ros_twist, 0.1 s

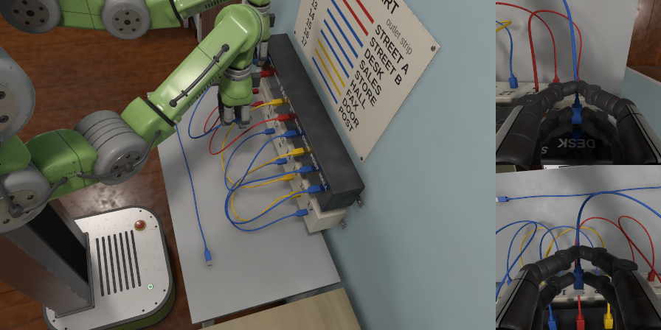R 445 -5 253, 0 0 -100, 6 100 0, 0, tips 19 -3 146, 18 6 147, -18 11 145, -18 -12 145. L 554 197 238, -1 0 -100, 1 100 0, 0, tips 19 3 147, 18 -7 146, -18 -13 146, -18 10 146. Base. Camera 257 -530 925, 24 49 -84, 95 -29 10

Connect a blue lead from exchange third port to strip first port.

right_twist: {linear: {x: 0.000, y: 0.000, z: 0.000}, angular: {x: 0.00, y: 0.00, z: 0.00}}
right_gripper: {position: 0.000}
right_thumb: {thumb_x: 0.000, thumb_y: 0.000, thumb_z: 0.000}
right_index: {index_x: 0.000, index_y: 0.000, index_z: 0.000}
right_middle: {middle_x: 0.000, middle_y: 0.000, middle_z: 0.000}
right_ring: {ring_x: 0.000, ring_y: 0.000, ring_z: 0.000}
left_twist: {linear: {x: 0.009, y: 0.001, z: 0.002}, angular: {x: 0.00, y: 0.00, z: 0.00}}
left_gripper: {position: 0.000}
left_thumb: {thumb_x: 0.000, thumb_y: 0.000, thumb_z: 0.000}
left_index: {index_x: 0.000, index_y: 0.000, index_z: 0.000}
left_middle: {middle_x: 0.000, middle_y: 0.000, middle_z: 0.000}
left_ring: {ring_x: 0.000, ring_y: 0.000, ring_z: 0.000}
cmd_vel: {linear: {x: 0.000, y: 0.000}, angular: {z: 0.00}}
